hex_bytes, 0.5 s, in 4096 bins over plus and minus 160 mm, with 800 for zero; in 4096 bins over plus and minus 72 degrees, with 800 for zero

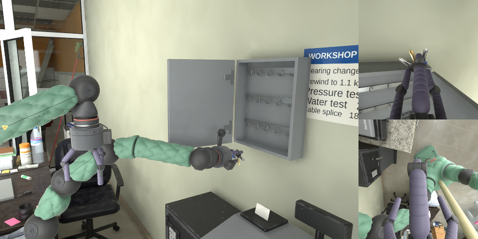R -246 294 690, 0 100 0, -27 0 -96, 102. L 234 351 1065, 66 18 73, -68 55 48, 39. Camera 670, 0 18 98, 100 0 0

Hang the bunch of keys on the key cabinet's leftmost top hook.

8007FF8008008008000016386F582981778391DB49
